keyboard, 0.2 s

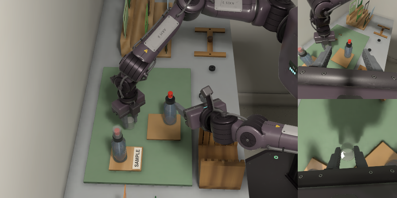R -100 1251 1072, -1 100 0, 77 0 64, 30. L 98 1002 927, -35 42 83, 92 0 39, 72. Base. Camera 1300, -2 73 69, 100 3 0

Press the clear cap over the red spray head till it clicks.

R> d17 r40 s3 q11 x28
